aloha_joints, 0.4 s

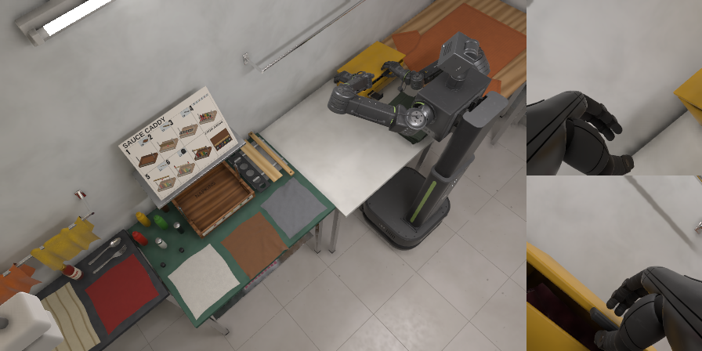R joints 42 53 -86 129 -35 -77 96, 479 -150 158, 67 0 -74, 74 0 67, 27, tips 13 20 105, 18 59 105, 3 59 105, -11 60 102, -23 61 91. L joints 109 37 -126 122 29 -66 109, 545 116 231, 31 0 -95, -95 1 -31, 26, tips 12 -20 105, 17 -59 105, 4 -59 106, -11 -59 102, -23 -61 92. Torso joints 780. Base. Camera -370 1203 1821, 43 -24 -87, -64 -76 -10
[1.899, 0.650, -2.196, 2.123, 0.504, -1.152, 1.898, 0.33, 0.012, -0.020, 0.105, 0.017, -0.059, 0.105, 0.004, -0.059, 0.106, -0.011, -0.059, 0.102, -0.023, -0.061, 0.092, 0.729, 0.927, -1.502, 2.259, -0.613, -1.349, 1.673, 0.33, 0.013, 0.020, 0.105, 0.018, 0.059, 0.105, 0.003, 0.059, 0.105, -0.011, 0.060, 0.102, -0.023, 0.061, 0.091, 0.780, 0.000, 0.000, 0.000]

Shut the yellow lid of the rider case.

[1.900, 0.650, -2.196, 2.123, 0.504, -1.152, 1.898, 0.33, 0.012, -0.020, 0.105, 0.017, -0.059, 0.105, 0.004, -0.060, 0.106, -0.010, -0.059, 0.102, -0.023, -0.061, 0.092, 0.706, 0.924, -1.495, 2.246, -0.632, -1.340, 1.679, 0.33, 0.013, 0.020, 0.104, 0.018, 0.059, 0.105, 0.003, 0.059, 0.105, -0.011, 0.060, 0.102, -0.023, 0.061, 0.091, 0.780, 0.000, 0.000, 0.000]
